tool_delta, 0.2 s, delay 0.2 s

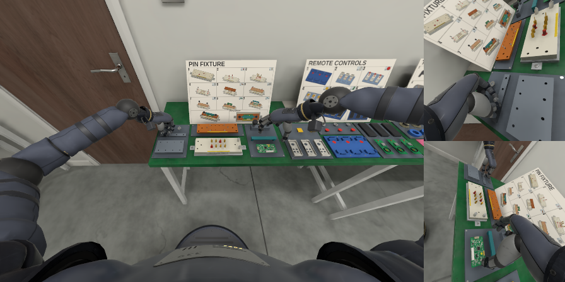R 243 432 373, 0 100 0, -83 0 56, 74, tips 15 2 125, 23 91 125, 7 91 125, -10 40 66, -22 39 59. L -210 518 457, 0 100 0, -70 0 -72, 0, tips 15 -37 124, 17 -59 125, 6 -44 70, -10 -40 62, -21 -40 56. Base. Head 0 52. Camera 1348, 0 79 62, 100 0 0

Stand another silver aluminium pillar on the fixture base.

R500500500500500500499t500500499i499500500m500500500r500500500l500500500 L500500497t501490497i501508498m500500495r500499496l500499497 B500500500 E499500
